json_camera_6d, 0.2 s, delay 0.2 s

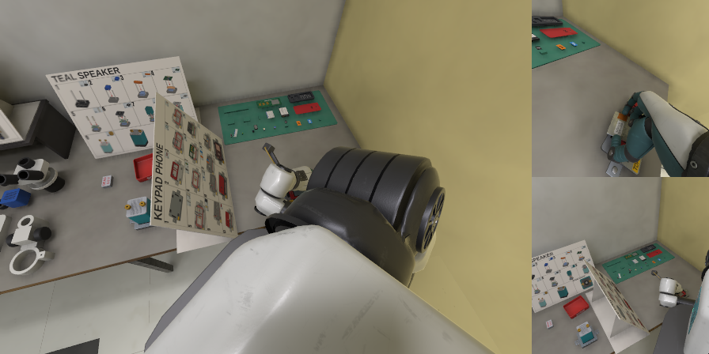R 104 16 748, -9 30 95, 92 -34 20, 27, tips 17 18 107, 17 75 108, 6 44 66, -10 42 58, -22 40 53. Base. Head -50 60. Camera 684, 0 -50 -87
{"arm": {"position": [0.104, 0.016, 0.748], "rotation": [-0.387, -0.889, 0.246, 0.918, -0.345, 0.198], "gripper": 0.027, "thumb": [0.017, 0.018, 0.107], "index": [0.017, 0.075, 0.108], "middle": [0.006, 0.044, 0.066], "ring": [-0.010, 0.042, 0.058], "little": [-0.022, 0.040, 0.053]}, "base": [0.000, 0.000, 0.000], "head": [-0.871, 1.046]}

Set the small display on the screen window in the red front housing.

{"arm": {"position": [0.120, 0.043, 0.738], "rotation": [-0.226, -0.934, 0.277, 0.973, -0.200, 0.118], "gripper": 0.011, "thumb": [0.016, 0.021, 0.106], "index": [0.017, 0.071, 0.107], "middle": [0.006, 0.045, 0.067], "ring": [-0.010, 0.042, 0.058], "little": [-0.021, 0.040, 0.053]}, "base": [0.000, 0.000, 0.000], "head": [-0.871, 1.045]}
